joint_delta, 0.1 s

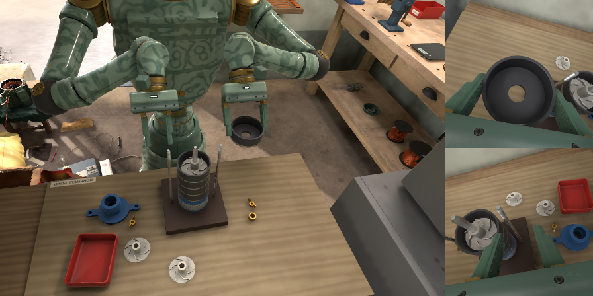R joints 69 24 -60 124 82 -141 -56, 510 -85 261, 71 0 -71, -1 -100 -1, 42. L joints 77 38 -65 129 81 -125 -63, 512 142 271, 72 0 -70, -1 -100 0, 87. Torso joints 328. Base. Camera 998 -91 782, -63 22 -74, 23 97 10

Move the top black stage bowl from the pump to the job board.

R549416442437521473572500 L419539486514380580448490 B500500500
